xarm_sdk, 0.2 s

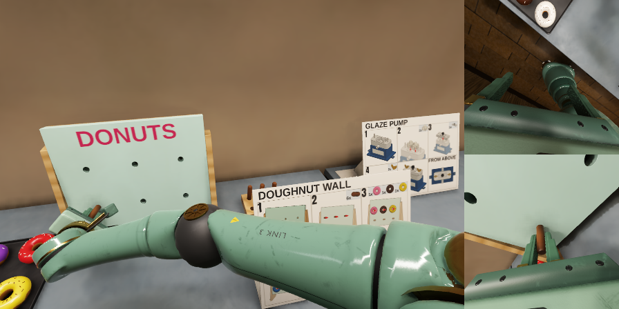R 665 55 138, 87 -17 -46, -47 -56 -69, 15. L 337 310 320, 0 0 -100, 0 -100 0, 110. Base. Head -34 36. Camera 125 -48 627, 67 -45 -59, -56 -83 0
right.set_servo_cartesian([665.3, 54.9, 138.1, -124.0, -34.2, -80.0])
right.set_gripper_position(116)
left.set_servo_cartesian([337.1, 310.3, 320.5, -180.0, 0.2, 0.1])
left.set_gripper_position(850)
base.move(0.0, 0.0, 0.0)
head.move(-33.8, 35.9)

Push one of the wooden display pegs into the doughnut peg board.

right.set_servo_cartesian([673.8, 49.6, 135.7, -124.1, -34.3, -80.3])
right.set_gripper_position(2)
left.set_servo_cartesian([338.0, 310.0, 320.4, -180.0, 0.2, 0.1])
base.move(-0.2, 0.0, 0.0)
